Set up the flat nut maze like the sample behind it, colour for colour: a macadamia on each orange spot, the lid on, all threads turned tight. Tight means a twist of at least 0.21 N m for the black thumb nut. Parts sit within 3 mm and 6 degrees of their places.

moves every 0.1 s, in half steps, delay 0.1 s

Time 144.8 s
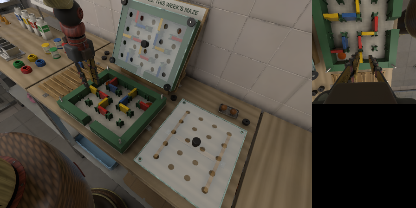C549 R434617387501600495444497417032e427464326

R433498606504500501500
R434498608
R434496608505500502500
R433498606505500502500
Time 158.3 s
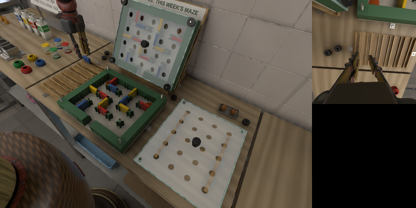C549 R409618444500600499452499412032e414489355

R492516537503514501500
R497516516
hold
R501500497
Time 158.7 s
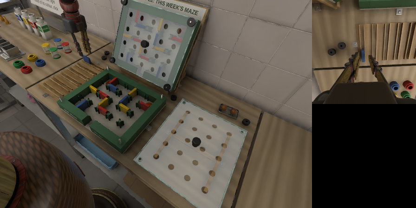C549 R407621452500600499444499417032e413498361

hold
hold
R499496498
hold
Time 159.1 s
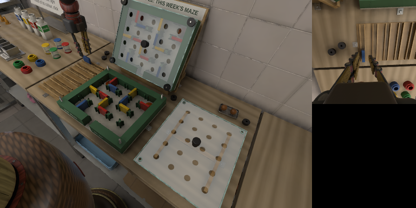C549 R407622452500600500445500417032e413499361

hold
hold
R499506496
R497518499
R497526499
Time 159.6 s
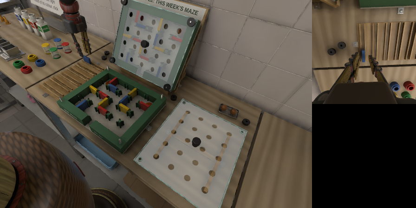C549 R407623452500600500445500417032e413499361

R500522500
R501516497
R501510497
hold
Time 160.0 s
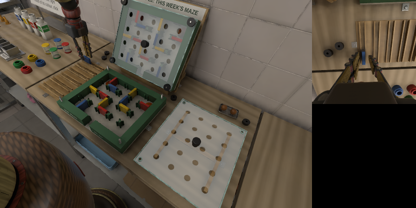C549 R407628452500600499445499417032e413503363

hold
hold
hold
R501496496500500500476
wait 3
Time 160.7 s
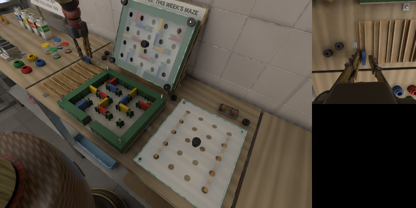C549 R407629452500600499445499417032e413503363

hold
hold
hold
hold
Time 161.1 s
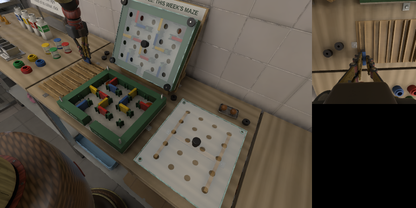C549 R407629452500600499445499417012e413503363

R499492498
R499474498
R501452496502500499505
R507430485
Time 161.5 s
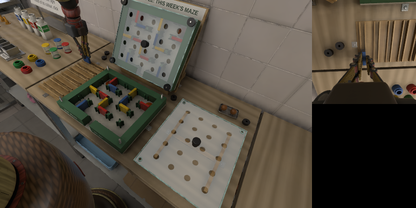C549 R407626452500600500445500417011e413503363

R514422468500498500500
R528430441498490501500
R543448417498480501500
R553470399498470501500
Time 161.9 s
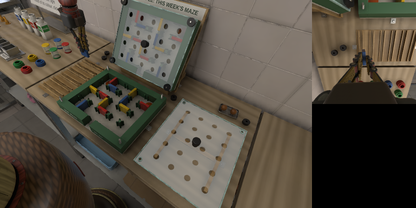C549 R411612444500600501449500414011e414489356

R557484391498464501500
R560494386497458499500
R558496387499454498500
R558496387500450500500
